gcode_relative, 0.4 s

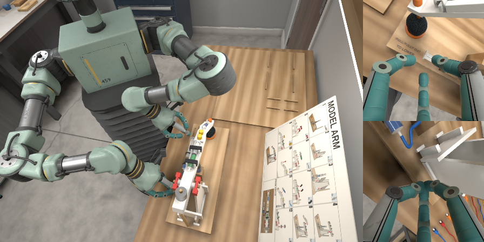R 538 69 71, 28 44 -85, 96 -11 26, 0, tips 0 -5 146, 5 4 147, -5 4 147. L 346 183 95, 23 53 -82, 82 35 45, 31, tips 0 24 147, 20 -12 147, -21 -12 146. Base. Camera 806 132 799, -59 6 -81, 29 95 -13

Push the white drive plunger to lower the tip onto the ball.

T1 G91 G1 X-3.3 Y-4.9 Z7.7 A0.0 B0.0 C0.0 S24.2
T1 M100 (thumb) 0.0 -48.4 17.2
T1 M100 (index) 49.6 28.9 27.2
T1 M100 (middle) -49.6 29.9 27.2
T2 G91 G1 X-3.8 Y-5.0 Z7.1 A0.0 B0.0 C0.0 S64.4
T2 M100 (thumb) 0.0 20.1 0.0
T2 M100 (index) 17.9 -10.1 0.5
T2 M100 (middle) -17.5 -10.4 0.0
